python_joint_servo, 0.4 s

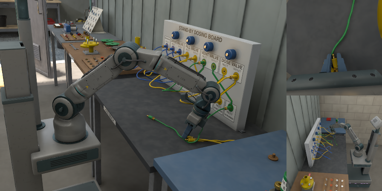R joints 45 42 5 73 -1 86 -163, 468 -353 18, -23 25 -94, 83 55 -5, 14. Torso joints 330. Base. Camera -188 -1175 604, 44 82 -37, 89 -46 4
arm.servo_j([0.778, 0.732, 0.086, 1.268, -0.013, 1.492, -2.851])
arm.gripper.move(0.014)
torso.move(0.330)
base.move(0.000, 0.000, 0.000)

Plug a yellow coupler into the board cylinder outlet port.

arm.servo_j([0.785, 0.733, 0.093, 1.308, 0.000, 1.463, -2.858])
arm.gripper.move(0.000)
